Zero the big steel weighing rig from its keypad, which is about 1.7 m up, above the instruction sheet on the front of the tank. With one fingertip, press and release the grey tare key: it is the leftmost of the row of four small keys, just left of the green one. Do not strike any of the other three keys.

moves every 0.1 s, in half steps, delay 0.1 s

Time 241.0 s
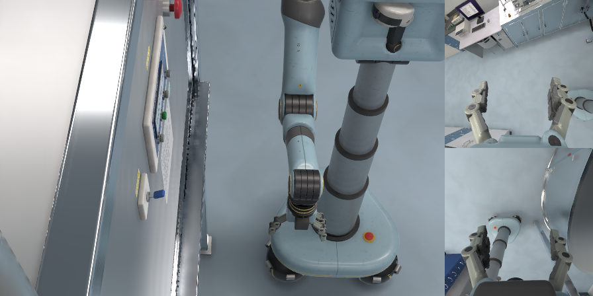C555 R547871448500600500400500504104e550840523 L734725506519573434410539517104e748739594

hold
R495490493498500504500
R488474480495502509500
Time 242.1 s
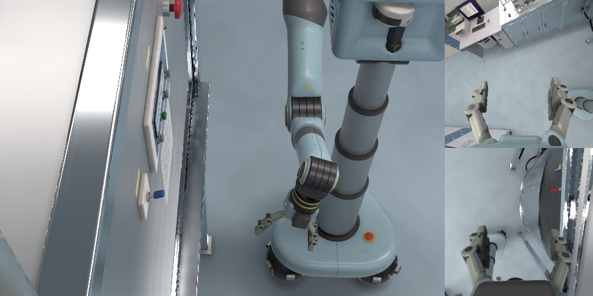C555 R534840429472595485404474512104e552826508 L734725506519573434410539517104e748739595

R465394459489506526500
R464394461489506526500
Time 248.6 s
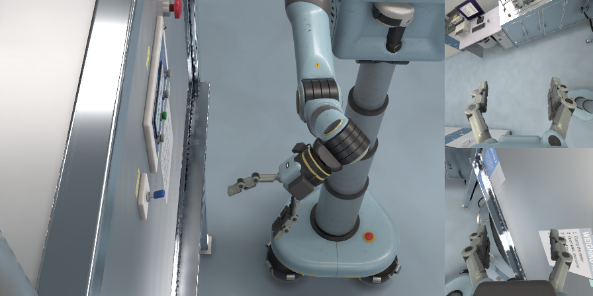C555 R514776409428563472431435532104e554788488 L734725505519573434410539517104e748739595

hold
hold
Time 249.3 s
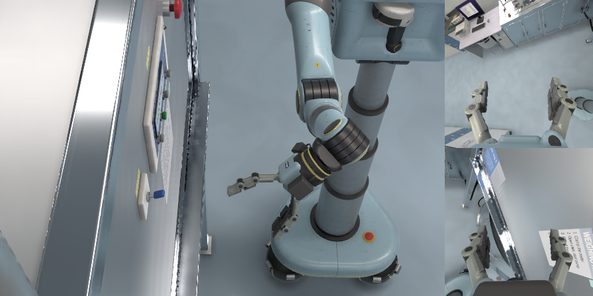C555 R514776409428563472431435532104e554788488 L734725506519573434410539517104e748739595

done
